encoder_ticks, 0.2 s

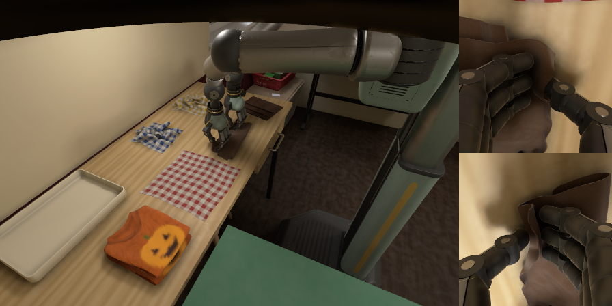R joints 90 6 -126 73 -57 11 -18, 563 -58 803, -3 -1 -100, -100 3 3, 10, tips 0 -15 145, 23 13 147, 0 13 147, -23 13 147. L joints 87 15 -119 75 -61 6 -30, 568 104 804, -3 0 -100, 100 -4 -3, 7, tips 0 13 145, 23 -11 147, 0 -11 146, -23 -11 146. Torso joints 765. Base. Camera 173 842 1446, 32 -70 -64, -91 -42 1
3077,2119,620,2882,1402,2174,1841,10,0,-15,145,23,13,147,0,13,147,-23,13,147,3043,2214,697,2902,1348,2116,1707,7,0,13,145,23,-11,147,0,-11,146,-23,-11,146,765,0,0,2048

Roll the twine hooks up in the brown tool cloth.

3082,2131,622,2916,1414,2126,1859,13,0,-17,145,23,16,147,0,15,147,-23,15,146,3045,2227,698,2934,1365,2072,1723,11,0,16,145,23,-14,147,0,-15,146,-23,-14,147,765,0,0,2048
